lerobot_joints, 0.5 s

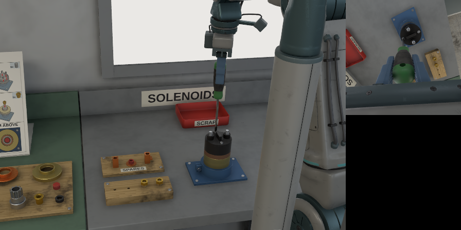R joints -22 13 -8 92 2 74 115, 513 126 280, 0 0 -100, -98 19 0, 31. Torso joints 496. Base. Camera -546 326 730, 88 -7 -47, -6 -100 3
{"j1.pos": -22.2, "j2.pos": 13.0, "j3.pos": -8.1, "j4.pos": 92.4, "j5.pos": 1.9, "j6.pos": 74.5, "j7.pos": 114.8, "grip.pos": 29, "t1.pos": 496.3, "forward.pos": 0.0, "left.pos": 0.0, "turn_left.pos": 0.0}

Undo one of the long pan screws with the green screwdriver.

{"j1.pos": -18.0, "j2.pos": 13.2, "j3.pos": -3.0, "j4.pos": 92.6, "j5.pos": 0.5, "j6.pos": 74.0, "j7.pos": 74.4, "grip.pos": 20, "t1.pos": 496.1, "forward.pos": 0.1, "left.pos": 0.0, "turn_left.pos": 0.0}
